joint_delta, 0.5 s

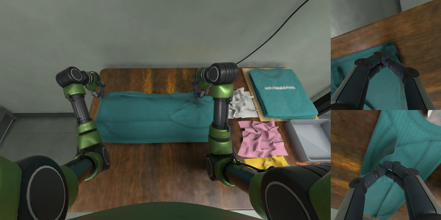R joints -4 12 124 16 -95 164, 538 -156 134, 5 3 -100, -88 -47 -6, 0, tips 0 -8 145, 12 3 147, -12 5 147. L joints 21 17 101 29 -84 142, 595 354 51, 6 -3 -100, 92 -39 6, 0, tips 0 -1 143, 12 2 144, -12 -1 146. Torso joints 499. Base. Head 0 60. Camera 100 1 738, 50 0 -87, 0 -100 0

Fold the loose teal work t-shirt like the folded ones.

R495360584505566481500t500529481i500476486m500477487 L511469525512512486500t500477484i500518489m500522486 E501500
